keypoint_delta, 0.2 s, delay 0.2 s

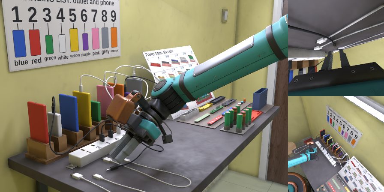R -73 347 762, -65 63 -43, 55 0 -83, 23. Base. Camera 384, 0 23 97, 100 1 0

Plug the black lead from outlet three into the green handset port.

R505530501488483495488483495 B500500500
